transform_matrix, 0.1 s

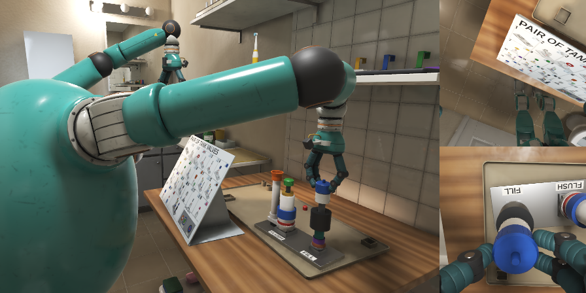R 488 -432 215, -1 -1 -100, 32 95 -1, 32, tips 0 -24 145, 12 26 147, -12 24 147. L 492 193 442, 0 0 -100, 0 -100 0, 126, tips 0 75 145, 12 -74 147, -12 -74 147. Base. Camera -232 -680 463, 74 64 -21, 65 -76 1
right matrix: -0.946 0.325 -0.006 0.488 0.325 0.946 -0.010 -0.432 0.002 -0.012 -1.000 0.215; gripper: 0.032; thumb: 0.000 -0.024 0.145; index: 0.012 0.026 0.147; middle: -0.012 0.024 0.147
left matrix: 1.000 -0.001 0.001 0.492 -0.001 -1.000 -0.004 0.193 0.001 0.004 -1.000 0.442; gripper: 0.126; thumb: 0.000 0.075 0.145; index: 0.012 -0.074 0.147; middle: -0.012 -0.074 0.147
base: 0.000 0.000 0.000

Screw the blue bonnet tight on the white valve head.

right matrix: -0.732 0.681 -0.006 0.488 0.681 0.732 -0.005 -0.431 0.001 -0.008 -1.000 0.215; gripper: 0.017; thumb: 0.000 -0.014 0.142; index: 0.012 0.018 0.145; middle: -0.012 0.018 0.145
left matrix: 1.000 -0.001 0.000 0.492 -0.001 -1.000 -0.004 0.193 0.000 0.004 -1.000 0.442
